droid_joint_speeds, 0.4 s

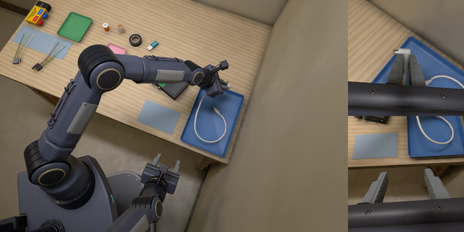R joints -58 44 -24 120 135 19 31, 408 130 950, 40 59 -70, 82 -57 0, 60. L joints 17 47 -3 74 9 13 142, 702 364 920, 68 -4 -73, -7 -100 0, 9. Torso joints 529. Camera 397 18 1792, 8 30 -95, 97 -26 0

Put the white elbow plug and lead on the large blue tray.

[0.00, 0.00, 0.00, 0.00, 0.00, 0.00, 0.00, 0.45, 0.20, 0.34, 0.20, 0.03, 0.04, -0.38, -0.19, 1.00, 0.000]
